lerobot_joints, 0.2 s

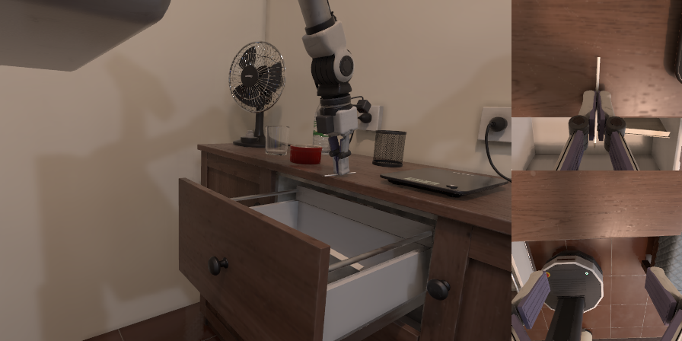R joints 127 0 67 0 -60 0, 679 -249 424, 0 0 -100, 0 -100 0, 96. L joints 115 -1 84 1 -17 -2, 670 241 245, 24 0 -97, -3 -100 -1, 1. Torso joints 640. Camera 94 -235 363, 57 80 -18, 82 -57 4
{"right_j1.pos": 126.8, "right_j2.pos": -0.1, "right_j3.pos": 67.0, "right_j4.pos": -0.1, "right_j5.pos": -59.7, "right_j6.pos": 0.1, "right_grip.pos": 100, "left_j1.pos": 115.5, "left_j2.pos": -0.8, "left_j3.pos": 83.9, "left_j4.pos": 1.0, "left_j5.pos": -17.1, "left_j6.pos": -2.3, "left_grip.pos": 1, "t1.pos": 639.7}

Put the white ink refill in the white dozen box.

{"right_j1.pos": 126.8, "right_j2.pos": 0.0, "right_j3.pos": 67.1, "right_j4.pos": -0.1, "right_j5.pos": -59.6, "right_j6.pos": 0.1, "right_grip.pos": 100, "left_j1.pos": 115.3, "left_j2.pos": -0.6, "left_j3.pos": 84.2, "left_j4.pos": 2.0, "left_j5.pos": -16.9, "left_j6.pos": -3.0, "left_grip.pos": 17, "t1.pos": 639.7}
